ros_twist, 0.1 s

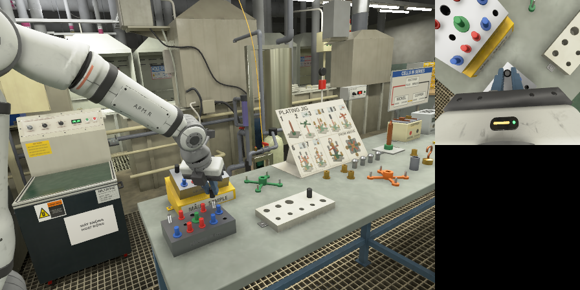R 563 5 103, 42 21 -88, 44 -90 0, 15. Base. Camera 139 -493 415, 66 71 -26, 71 -70 -9

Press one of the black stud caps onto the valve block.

twist: {linear: {x: -0.006, y: 0.002, z: -0.001}, angular: {x: 0.00, y: 0.00, z: 0.00}}
gripper: {position: 0.000}
cmd_vel: {linear: {x: 0.000, y: 0.000}, angular: {z: 0.00}}
